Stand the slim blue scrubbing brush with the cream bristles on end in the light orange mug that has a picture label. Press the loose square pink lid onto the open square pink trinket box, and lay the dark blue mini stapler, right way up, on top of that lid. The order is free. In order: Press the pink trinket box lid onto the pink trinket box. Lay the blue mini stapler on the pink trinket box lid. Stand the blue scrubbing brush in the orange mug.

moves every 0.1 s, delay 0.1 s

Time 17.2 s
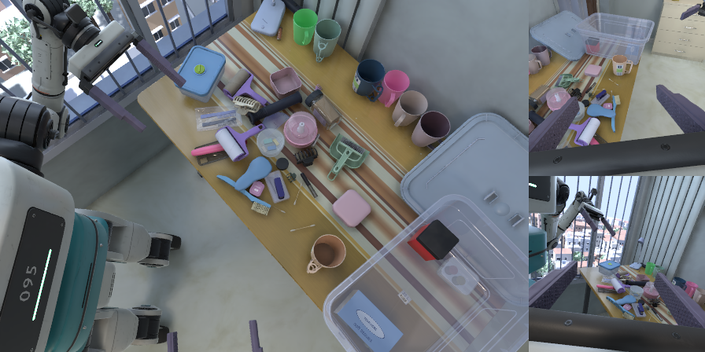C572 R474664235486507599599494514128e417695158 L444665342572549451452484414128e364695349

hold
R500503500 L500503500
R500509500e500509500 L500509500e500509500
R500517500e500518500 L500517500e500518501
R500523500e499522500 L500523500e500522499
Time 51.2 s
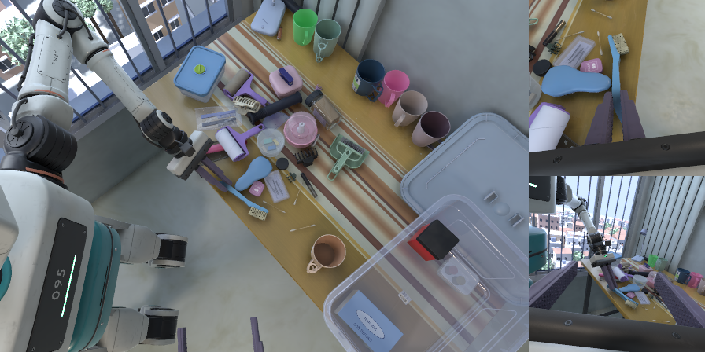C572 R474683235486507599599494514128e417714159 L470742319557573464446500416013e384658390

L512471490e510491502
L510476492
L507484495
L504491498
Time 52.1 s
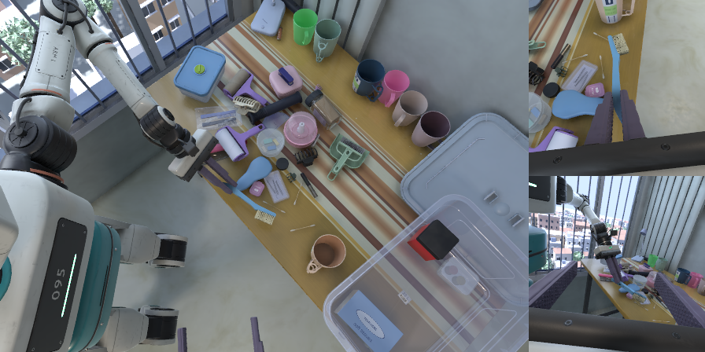C572 R474683235486507599599494514128e417713159 L475731315557573463446500416013e389655391

L509490492509508499500
L512488490511510498500
L513487489512512498500
L513486489512512498500
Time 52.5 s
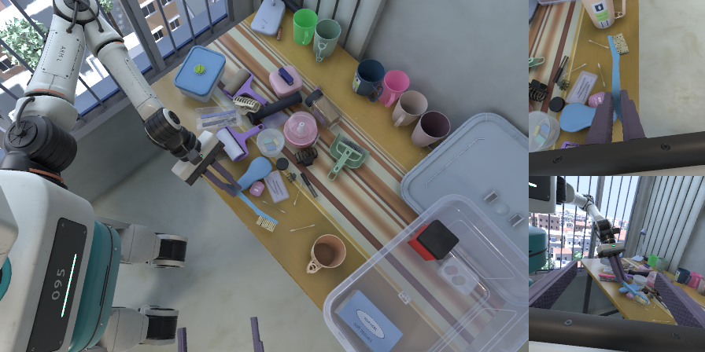C572 R474683235486507599599494514128e417713159 L479726311554577467435514425013e400653391

L513485489512512498500
L513486489513513498500
L514486489513513498500
L514485489513512498500
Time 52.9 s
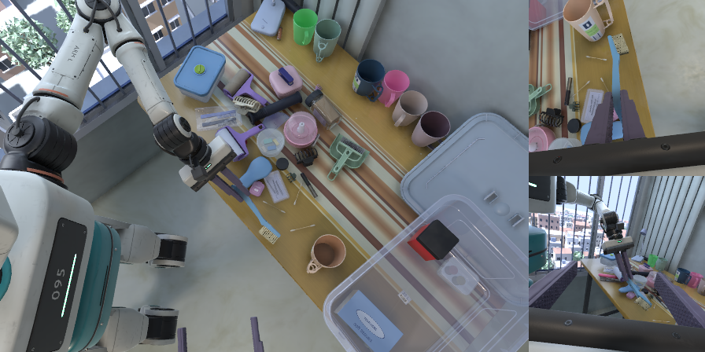C572 R474683235486507599599494514128e417713159 L485720306550582472422529444013e415650388

L514485489513512498500
L514485489513512498500
L514485489512512498500
L514484489512512498500
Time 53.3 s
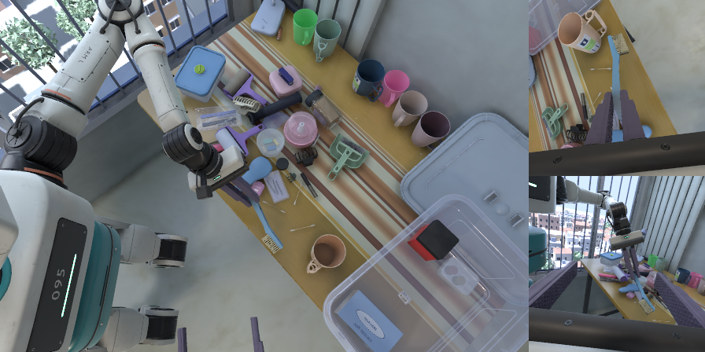C572 R474683235486507599599494514128e417713159 L491713301548585480415540467013e429644382

L514484489512513498500
L514484489513513498500e524481481
L514484490513512498500e522481481
L514485490513512498500e520483481
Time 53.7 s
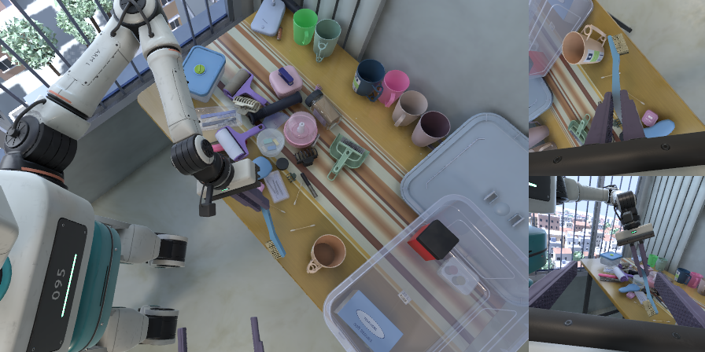C572 R474683235486507599599494514128e417714159 L497706296548587487412547493013e440636374

L514485489512512498500e519483479
L514485489512512498500
L514486489513513498500
L515487489513513498500
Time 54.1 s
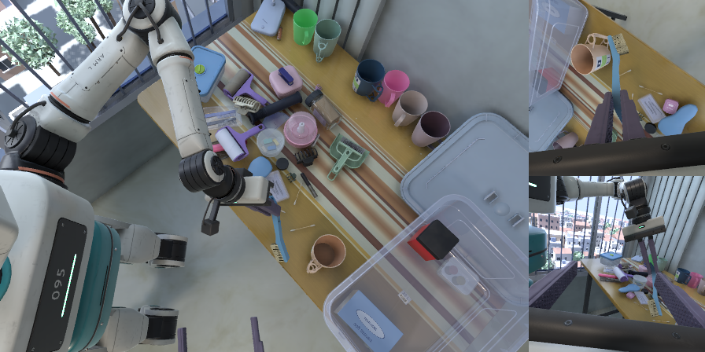C572 R474683235486507599599494514128e417713159 L504700291548587495415549519013e448629364

L515487489512512497500
L514487489512512497500
L515488489513512498500
L515489489513512498500
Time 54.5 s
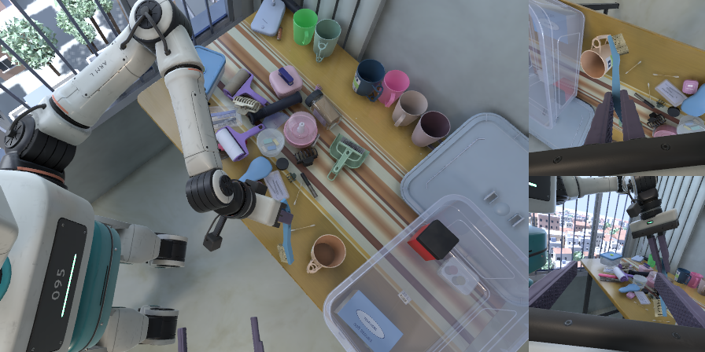C572 R474683235486507599599494514128e417713159 L510694286551586503422545544013e454624354

L515490489512513498500
L515491489512513498500
L515492489513512497500
L515493489513512497500
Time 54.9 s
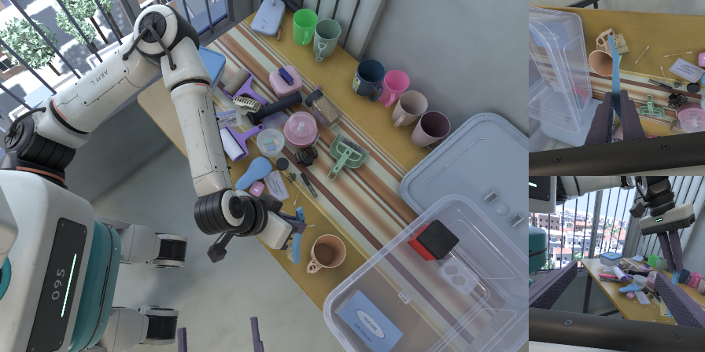C572 R474683235486507599599494514128e417713159 L517690281555583509434536566013e458620345

L515494489513513498500
L515495489513513498500
L515495488512512498500e504493479
L514495488512512498500
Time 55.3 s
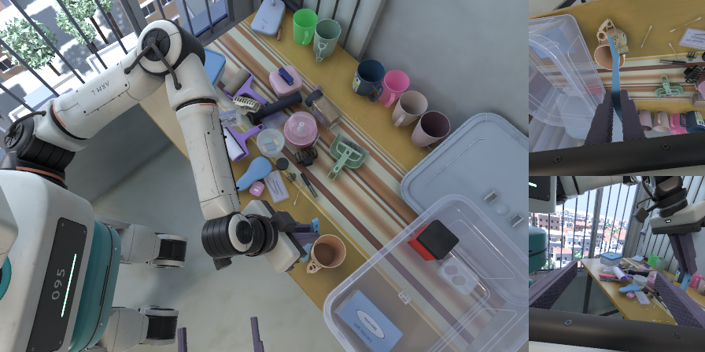C572 R474683235486507599599494514128e417713159 L523688276560579514450523584013e460618335

L514496488513513498500
L515497488513513498500
L515497488512512498500
L515497489512512497500
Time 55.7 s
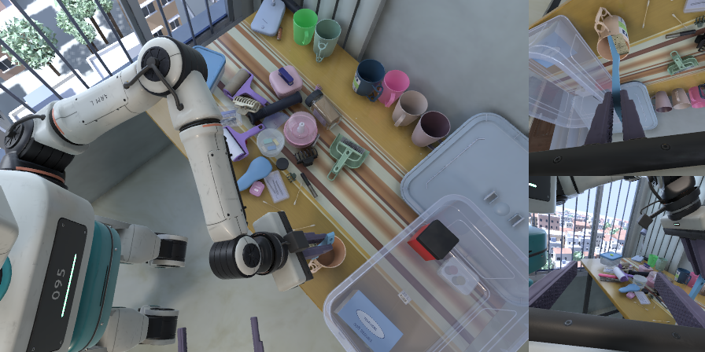C572 R474683235486507599599494514128e417713159 L530686271565574517468506595013e462617327

L514498489512512498500
L513498489511511498500
L510498492508508498500
L506499495505505499500
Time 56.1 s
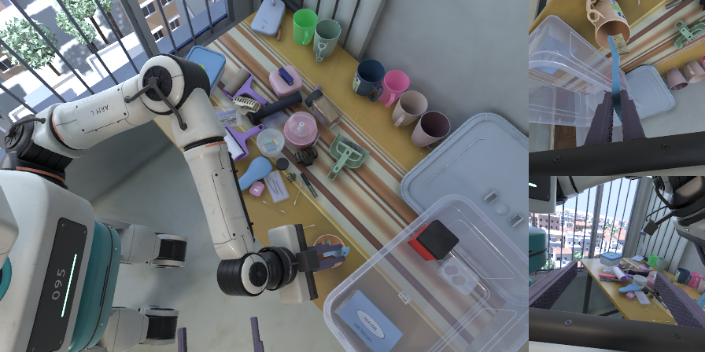C572 R474683235486507599599494514128e417713159 L536685266571568518485490598013e463617321

L502500498502503500500
L501500499
L500499500500500500500
hold
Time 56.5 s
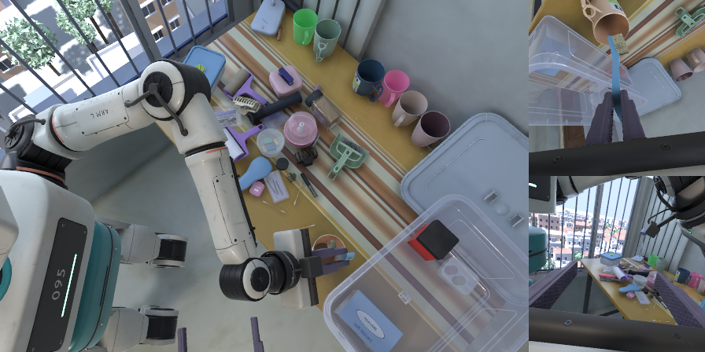C572 R474683235486507599599494514128e417713159 L537685265572568518488487598013e463617320

L500501500
L500510499
L500519499
L500529498
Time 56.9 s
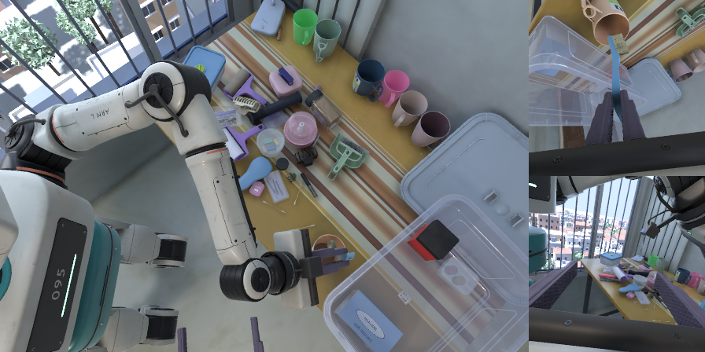C572 R474683235486507599599494514128e417713159 L537688265571568518488487598013e464619320

L500535497
L500537497
L501535498
L500530498
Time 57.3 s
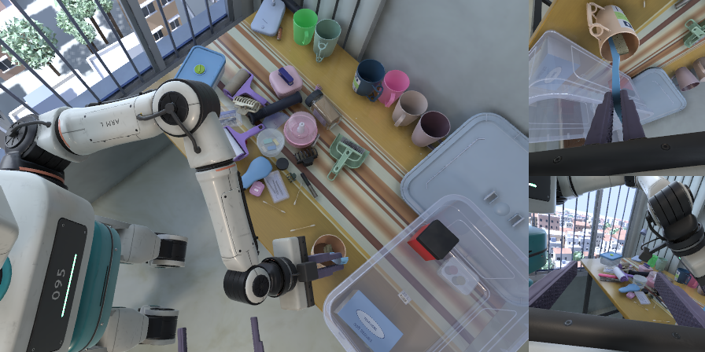C572 R474683235486507599599494514128e417713159 L537703264571568518488486598013e467627316

L500523498
L500516498
L500512499500500500533
L500506499
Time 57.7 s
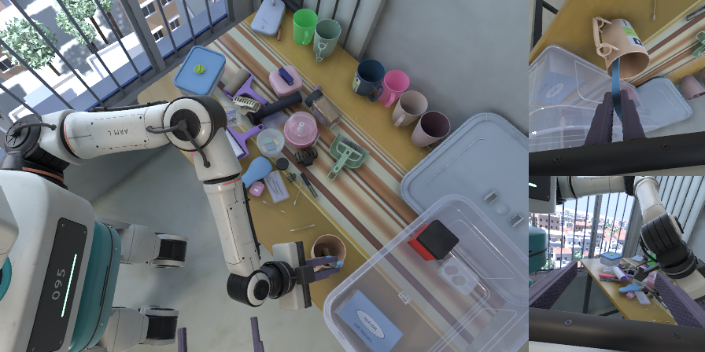C572 R474683235486507599599494514128e417713159 L537712263571568518488487598013e469632314

hold
hold
hold
hold
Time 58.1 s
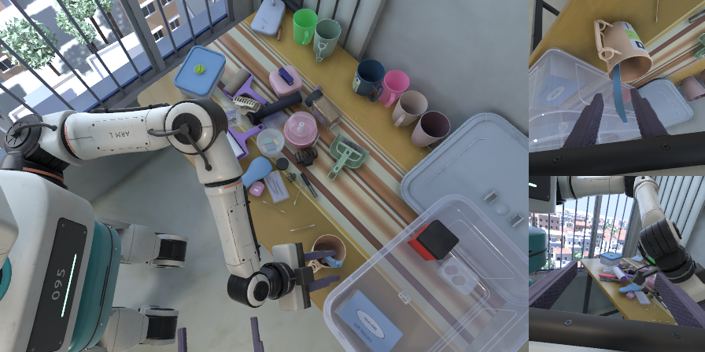C572 R474683235486507599599494514128e417713159 L537713263571568518488487598046e469632314

hold
hold
L499499500500500500505
L493493499
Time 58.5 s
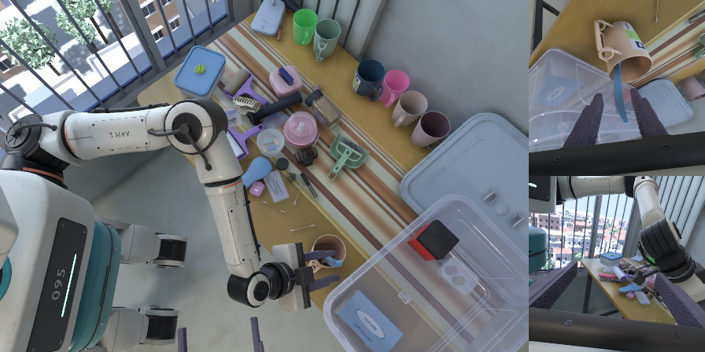C572 R474683235486507599599494514128e417713159 L537713263571568518488487598046e469632314

L486485497500500500518
L479475494
L474468492500500500524
L472466493
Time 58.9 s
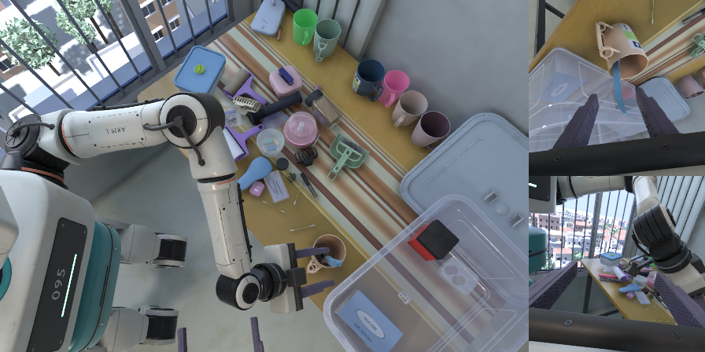C572 R474683235486507599599494514128e417713159 L530705261572568518488487598073e466625315

L475468494500500500505
L482476495
L489485497
L495493499
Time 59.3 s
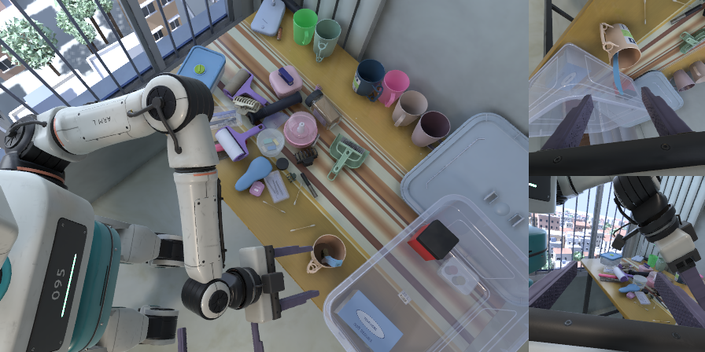C572 R474683235486507599599494514128e417713159 L520693258572567517489487599080e463618316

hold
hold
hold
hold
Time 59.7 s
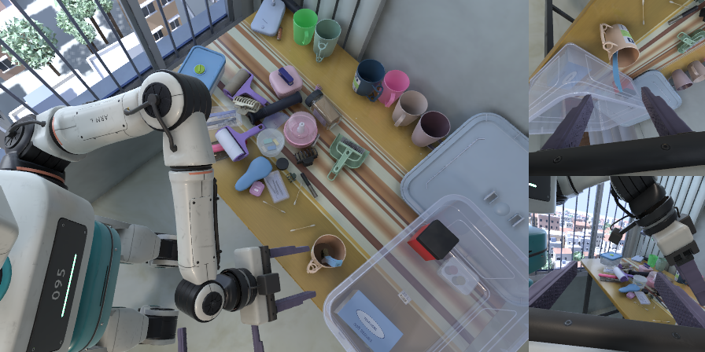C572 R474683235486507599599494514128e417713159 L519692258572567518488487598080e463617316

hold
hold
hold
hold
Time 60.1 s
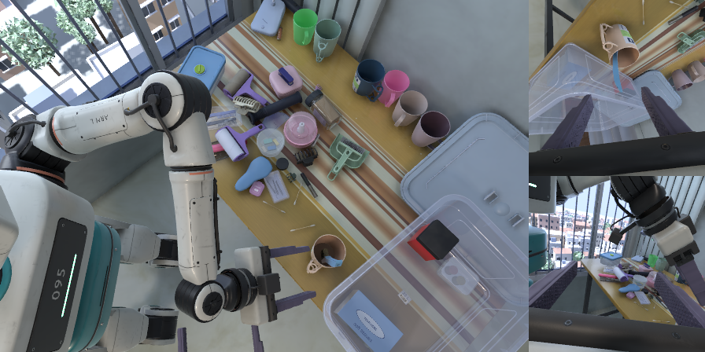C572 R474683235486507599599494514128e417713159 L519692258572567518488487598080e463617316

hold
hold
hold
hold
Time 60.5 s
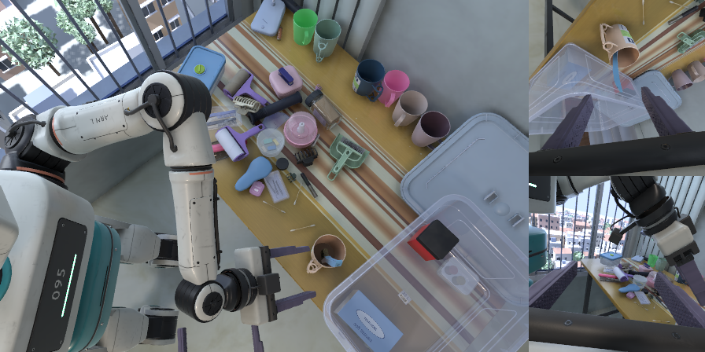C572 R474683235486507599599494514128e417713159 L519692258572567518488487598080e463617316

done
